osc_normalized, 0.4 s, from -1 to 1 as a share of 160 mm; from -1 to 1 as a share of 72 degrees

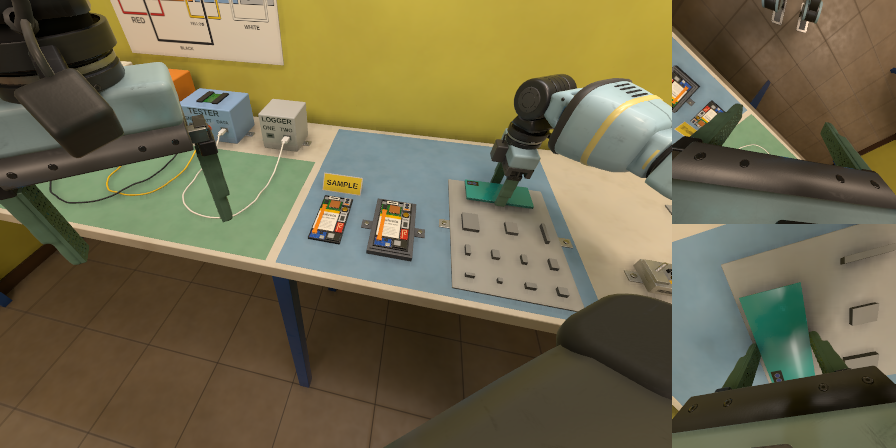R 526 -593 24, 0 1 -100, -78 62 0, 68. L 431 33 263, 0 0 -100, 0 100 0, 110. Base. Camera 191 -34 453, 64 -30 -71, -42 -91 0

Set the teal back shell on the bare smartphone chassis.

[0.004, 0.106, 0.138, 0.000, -0.001, -0.101, -0.17, 0.000, 0.000, 0.000, 0.000, 0.000, 0.000, -1.00, 0.000, 0.000, 0.000]
